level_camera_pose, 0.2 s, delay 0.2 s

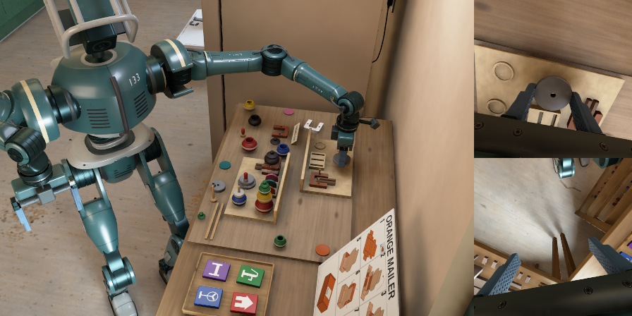R -450 827 775, 0 100 0, 85 0 53, 110. L 322 1018 1191, -1 100 -1, -21 -1 -98, 55. Base. Camera 1088, -1 65 76, 100 2 0
R388707444500600500585500553110 L581755548499600499479499402055 B500500500

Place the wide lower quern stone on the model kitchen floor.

L580761548499600499479499402051
